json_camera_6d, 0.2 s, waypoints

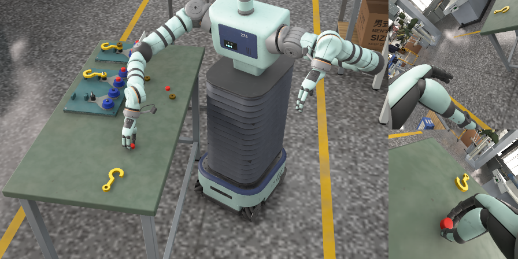R -251 61 1765, 3 75 66, -40 62 -68, 17, tips 13 24 105, 18 57 105, 4 51 106. L 378 -98 1509, 2 75 66, 58 -55 60, 81, tips 13 10 103, 18 -89 104, 3 -89 105. Base. Camera 2022, -2 -75 -66
{"right": {"position": [-0.251, 0.061, 1.765], "rotation": [0.918, 0.245, -0.312, -0.395, 0.617, -0.680], "gripper": 0.017, "thumb": [0.013, 0.024, 0.105], "index": [0.018, 0.057, 0.105], "middle": [0.004, 0.051, 0.106]}, "left": {"position": [0.378, -0.098, 1.509], "rotation": [-0.816, -0.369, 0.444, 0.577, -0.552, 0.602], "gripper": 0.081, "thumb": [0.013, 0.010, 0.103], "index": [0.018, -0.089, 0.104], "middle": [0.003, -0.089, 0.105]}, "base": [0.000, 0.000, 0.000]}

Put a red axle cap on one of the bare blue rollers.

{"right": {"position": [-0.251, 0.061, 1.765], "rotation": [0.918, 0.245, -0.311, -0.395, 0.617, -0.680], "gripper": 0.000, "thumb": [0.014, 0.036, 0.103], "index": [0.018, 0.050, 0.104], "middle": [0.004, 0.050, 0.105]}, "left": {"position": [0.379, -0.098, 1.509], "rotation": [-0.816, -0.370, 0.444, 0.577, -0.552, 0.602], "gripper": 0.081, "thumb": [0.013, 0.010, 0.103], "index": [0.018, -0.089, 0.104], "middle": [0.003, -0.089, 0.105]}, "base": [0.000, 0.000, 0.000]}
